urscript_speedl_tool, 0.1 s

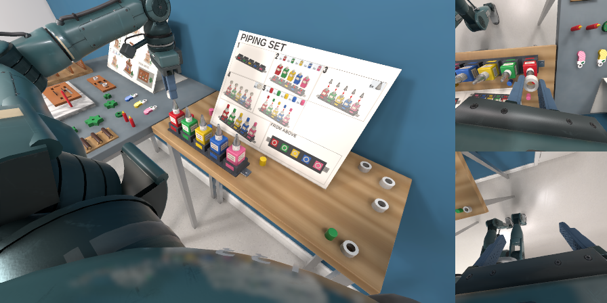R 415 191 -106, 0 100 0, 75 0 -67, 110. L -165 291 529, -1 100 0, -51 -1 86, 28. Base. Camera 433, 0 72 70, 100 0 0

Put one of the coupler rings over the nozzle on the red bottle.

speedl(in_tool([0.000, 0.000, 0.000, 0.00, 0.00, 0.00]), a=5) # right
rq_move(0) # right
speedl(in_tool([-0.002, -0.011, 0.100, 0.04, -0.08, -0.01]), a=5) # left
rq_move(204) # left
set_base([0.000, 0.000, 0.00])
